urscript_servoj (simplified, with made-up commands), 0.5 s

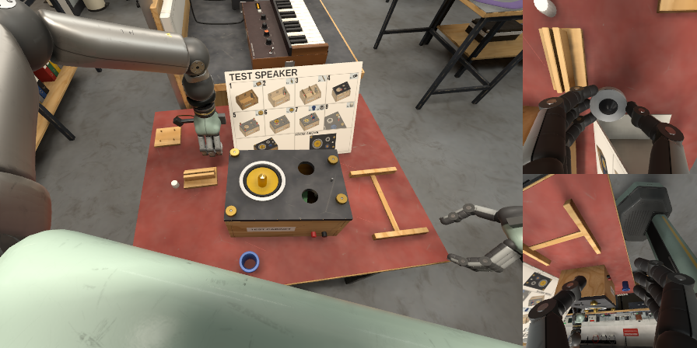R joints 112 92 -119 113 -74 30 -73, 363 -371 963, -6 57 -82, -99 -11 -1, 70, tips 0 -45 145, 23 44 147, 0 43 147, -23 43 147. L joints 101 39 -125 90 -63 8 -23, 562 284 875, -1 1 -100, 96 28 0, 48, tips 0 31 144, 23 -26 146, 0 -35 147, -23 -26 146. Torso joints 759. Base. Camera 122 15 1471, 52 12 -85, 23 -97 0
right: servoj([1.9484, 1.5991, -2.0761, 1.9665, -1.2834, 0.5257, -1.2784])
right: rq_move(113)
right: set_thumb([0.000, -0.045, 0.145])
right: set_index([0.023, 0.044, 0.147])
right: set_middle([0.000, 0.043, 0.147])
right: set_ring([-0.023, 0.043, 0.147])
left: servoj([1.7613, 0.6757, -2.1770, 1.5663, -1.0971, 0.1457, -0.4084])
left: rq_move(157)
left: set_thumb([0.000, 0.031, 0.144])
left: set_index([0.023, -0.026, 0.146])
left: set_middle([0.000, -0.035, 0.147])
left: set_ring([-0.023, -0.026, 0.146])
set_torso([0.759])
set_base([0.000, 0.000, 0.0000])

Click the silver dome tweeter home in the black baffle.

right: servoj([1.9484, 1.6002, -2.0759, 1.9671, -1.2839, 0.5253, -1.2790])
right: rq_move(112)
right: set_index([0.023, 0.043, 0.147])
right: set_ring([-0.023, 0.044, 0.147])
left: servoj([1.8483, 0.7006, -2.1395, 1.6338, -1.1842, 0.1825, -0.3808])
left: rq_move(187)
left: set_thumb([0.000, 0.001, 0.133])
left: set_index([0.023, -0.011, 0.142])
left: set_middle([0.000, -0.011, 0.141])
left: set_ring([-0.023, -0.011, 0.142])
set_base([0.000, 0.000, -0.0002])
